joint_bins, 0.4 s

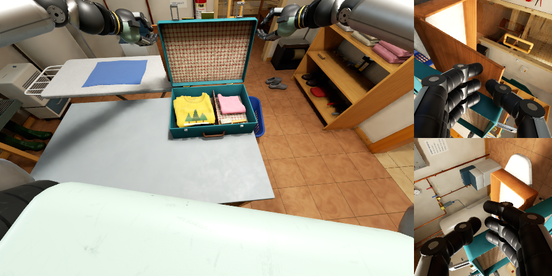R joints 110 33 -116 65 -14 22 -61, 849 -127 323, 64 63 -45, -49 -11 -86, 4, tips 0 -12 145, 23 10 147, 0 10 147, -23 10 147. L joints 126 64 -122 99 -28 -3 -57, 743 330 323, 84 -29 -46, 50 10 86, 5, tips 0 12 145, 23 -9 146, 0 -10 146, -23 -10 147. Torso joints 703. Base. Head 8 58. Camera 124 11 574, 52 7 -85, 14 -99 0

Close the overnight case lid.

128 129 128 128 128 128 128 8 128 128 128 128 128 128 128 128 128 128 128 128 128 128 128 129 128 127 129 8 128 128 128 128 128 128 128 128 128 128 128 128 128 128 128 128 128 128
